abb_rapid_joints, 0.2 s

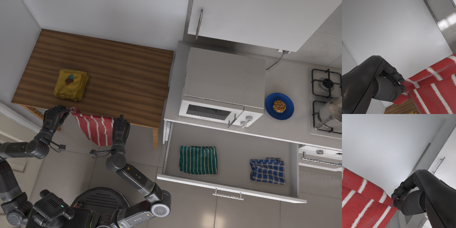R joints 145 54 -88 105 65 -66 60, 545 -220 1288, 69 12 -72, 72 -2 69, 0, tips 12 39 124, 24 49 125, 5 55 126, -10 43 56, -22 42 51. L joints 132 27 -71 99 50 -83 70, 550 42 1289, 68 -15 -71, -72 0 -69, 0, tips 15 -39 124, 21 -52 126, 3 -52 126, -13 -47 122, -28 -49 109. Torso joints 180. Base. Camera 202 -462 2441, 34 0 -94, 14 -99 5
T_ROB_R: MoveAbsJ [145.0,54.1,-88.1,104.9,64.9,-66.2,59.6], vmax, fine, tool0;
T_ROB_R: g_MoveTo 0.0;
T_ROB_R: Set_thumb [11.9,38.5,124.2];
T_ROB_R: Set_index [23.6,48.8,125.1];
T_ROB_R: Set_middle [5.4,55.1,125.8];
T_ROB_R: Set_ring [-10.1,43.1,55.9];
T_ROB_R: Set_little [-21.8,41.5,51.1];
T_ROB_L: MoveAbsJ [131.5,27.1,-71.4,99.1,50.1,-82.8,69.8], vmax, fine, tool0;
T_ROB_L: g_MoveTo 0.0;
T_ROB_L: Set_thumb [14.6,-38.9,124.1];
T_ROB_L: Set_index [20.8,-52.4,126.0];
T_ROB_L: Set_middle [2.8,-51.7,125.7];
T_ROB_L: Set_ring [-12.7,-47.0,121.9];
T_ROB_L: Set_little [-27.9,-49.2,109.2];
Set_torso [180.3];
Set_base [0.0,0.0,0.0];

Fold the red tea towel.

T_ROB_R: MoveAbsJ [145.0,54.2,-88.1,104.9,65.0,-66.2,59.5], vmax, fine, tool0;
T_ROB_R: Set_thumb [19.9,76.2,103.8];
T_ROB_R: Set_index [18.3,31.5,116.3];
T_ROB_R: Set_middle [5.0,36.3,114.6];
T_ROB_R: Set_ring [-10.2,43.3,55.7];
T_ROB_R: Set_little [-21.4,41.3,51.5];
T_ROB_L: MoveAbsJ [131.6,27.2,-71.4,99.1,50.1,-82.8,69.7], vmax, fine, tool0;
T_ROB_L: Set_thumb [20.1,-75.7,103.8];
T_ROB_L: Set_index [19.4,-30.4,115.2];
T_ROB_L: Set_middle [5.0,-40.9,119.0];
T_ROB_L: Set_ring [-12.7,-47.4,121.8];
Set_base [-0.1,-0.2,0.0];
